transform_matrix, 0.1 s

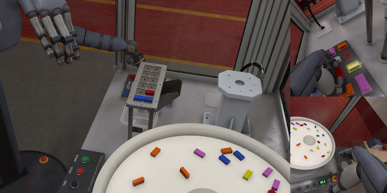R 610 -13 1379, 0 0 -100, 100 0 0, 96, tips 15 -12 123, 21 106 124, 4 106 125, -13 107 122, -28 104 102. L 254 627 737, 14 -17 -98, -78 -62 -1, 16, tips 17 -25 107, 18 -67 108, 7 -45 63, -10 -43 56, -22 -42 51. Base. Camera 1146 -297 1721, -55 56 -62, 68 73 6
right matrix: 0.000 1.000 0.001 0.610 1.000 0.000 0.002 -0.013 0.002 0.001 -1.000 1.379; gripper: 0.096; thumb: 0.015 -0.012 0.123; index: 0.021 0.106 0.124; middle: 0.004 0.106 0.125; ring: -0.013 0.107 0.122; little: -0.028 0.104 0.102
left matrix: 0.606 -0.783 0.141 0.254 -0.765 -0.622 -0.168 0.627 0.219 -0.006 -0.976 0.737; gripper: 0.016; thumb: 0.017 -0.025 0.107; index: 0.018 -0.067 0.108; middle: 0.007 -0.045 0.063; ring: -0.010 -0.043 0.056; little: -0.022 -0.042 0.051
base: 0.000 0.000 0.000

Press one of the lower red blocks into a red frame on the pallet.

right matrix: 0.000 1.000 0.000 0.611 1.000 0.000 0.000 -0.011 0.000 0.000 -1.000 1.379
left matrix: 0.606 -0.783 0.139 0.254 -0.764 -0.622 -0.170 0.627 0.219 -0.004 -0.976 0.731; gripper: 0.000; thumb: 0.017 -0.032 0.104; index: 0.019 -0.059 0.104; ring: -0.011 -0.043 0.055; little: -0.021 -0.041 0.052
